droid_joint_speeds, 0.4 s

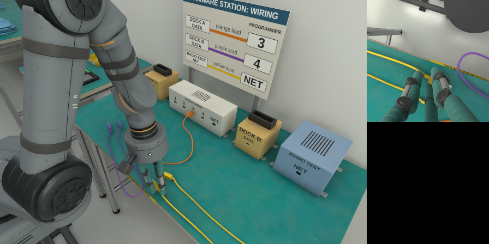R joints 64 -75 18 146 -31 23 -31, 351 -139 36, 1 -14 -99, -87 49 -8, 18. Torso joints 701. Base. Camera 114 -475 611, 55 54 -64, 70 -71 0

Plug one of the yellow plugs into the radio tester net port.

[0.08, -0.10, -0.21, -0.13, 0.16, 0.38, -0.37, 1.00, -0.002, 0.000, 0.000, 0.000]
